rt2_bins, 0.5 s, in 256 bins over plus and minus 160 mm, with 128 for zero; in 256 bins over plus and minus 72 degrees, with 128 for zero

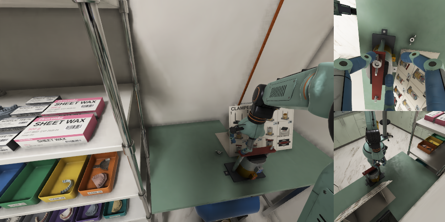R 362 -196 203, 0 0 -100, 91 -41 0, 52, tips 0 -36 148, 28 16 147, -29 16 147. Base. Camera 58 196 663, 79 -13 -60, -16 -99 0

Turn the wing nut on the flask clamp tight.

0 137 96 128 128 128 111 167 128 130 128 128 128 128 128 128 128 128 128 128
